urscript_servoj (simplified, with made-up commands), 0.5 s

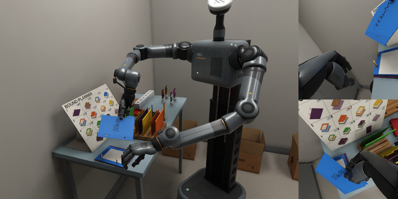R joints 72 64 -77 90 -103 63 -14, 640 -164 195, 57 52 -64, -18 -68 -71, 0, tips 17 43 123, 24 54 125, 6 53 124, -14 43 56. L joints 38 26 -54 63 -10 -11 69, 734 39 78, 42 -28 -86, -81 32 -50, 26, tips 17 -26 124, 25 -68 125, 6 -68 125, -14 -68 121. Torso joints 756. Base. Camera 1095 661 639, -58 -74 -35, -77 63 -5
right: servoj([1.2648, 1.1189, -1.3505, 1.5644, -1.8019, 1.0989, -0.2395])
right: rq_move(255)
right: set_thumb([0.017, 0.043, 0.123])
right: set_index([0.024, 0.054, 0.125])
right: set_middle([0.006, 0.053, 0.124])
right: set_ring([-0.014, 0.043, 0.056])
left: servoj([0.6710, 0.4493, -0.9436, 1.0961, -0.1775, -0.2006, 1.1988])
left: rq_move(186)
left: set_thumb([0.017, -0.026, 0.124])
left: set_index([0.025, -0.068, 0.125])
left: set_middle([0.006, -0.068, 0.125])
left: set_ring([-0.014, -0.068, 0.121])
set_torso([0.756])
set_base([0.000, 0.000, 0.0000])

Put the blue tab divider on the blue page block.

right: servoj([1.0972, 1.0795, -1.3198, 1.5307, -1.8719, 0.8174, 0.0595])
right: set_thumb([0.025, 0.080, 0.101])
right: set_index([0.022, 0.032, 0.113])
right: set_middle([0.006, 0.035, 0.113])
right: set_ring([-0.013, 0.043, 0.056])
left: rq_move(187)
left: set_ring([-0.015, -0.068, 0.121])
